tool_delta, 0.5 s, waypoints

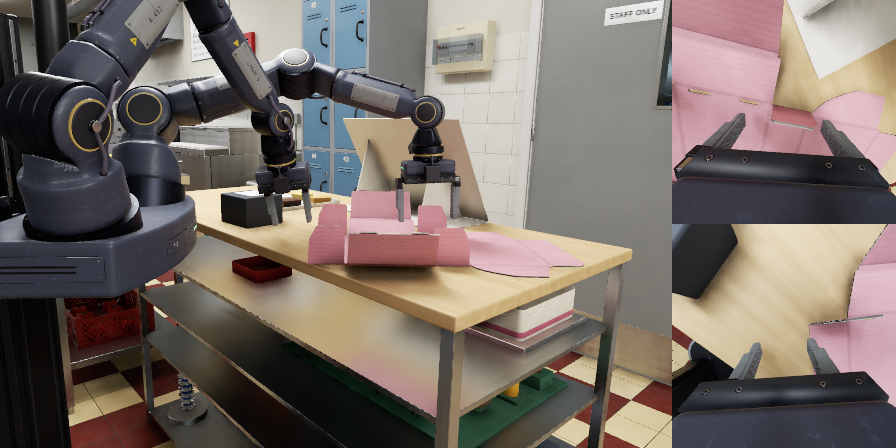R -97 216 1103, 14 96 24, 99 -13 -8, 65. L 206 208 1111, 4 100 0, 99 -4 10, 109. Base. Camera 1103, 0 20 98, 100 -1 0

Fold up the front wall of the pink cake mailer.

R529510513500496499500 L500490540499500500500
